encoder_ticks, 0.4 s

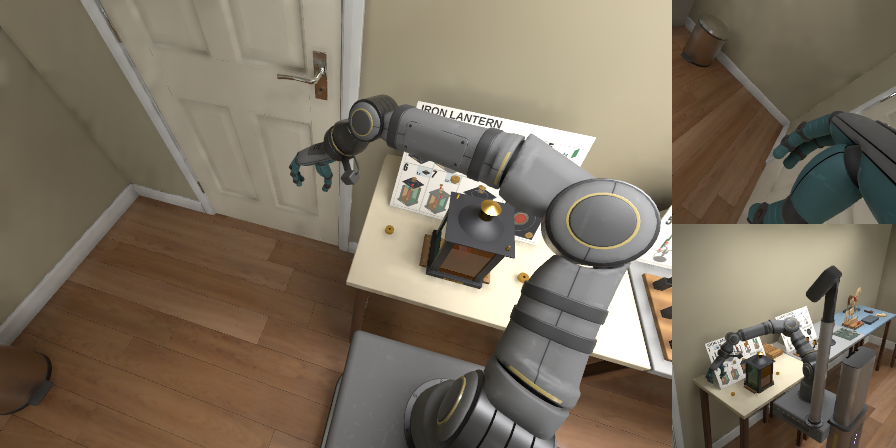R joints 20 51 80 93 -33 45 -29, 412 346 256, 1 3 -100, 7 100 3, 43, tips 13 11 104, 20 67 105, 6 68 105. Torso joints 567. Base. Head 16 56. Camera 8 179 747, 54 15 -83, 28 -96 0
2278,2625,2961,3104,1673,2557,1718,43,13,11,104,20,67,105,6,68,105,567,0,0,2048,2230,2686

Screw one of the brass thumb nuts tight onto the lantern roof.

2352,2522,2854,3246,1654,2369,1898,28,13,24,103,19,60,105,6,60,105,567,0,0,2048,2230,2686
